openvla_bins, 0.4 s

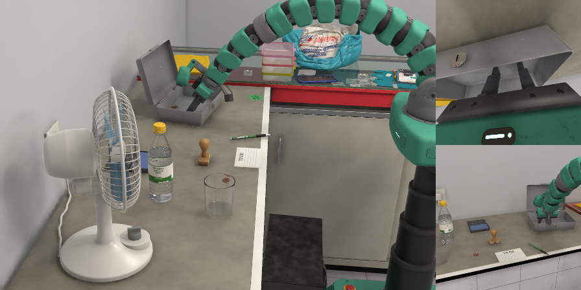R -91 -125 2075, -53 67 52, -30 42 -86, 38. Camera 841, 2 -90 -44

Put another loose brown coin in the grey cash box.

141 98 80 128 114 120 88
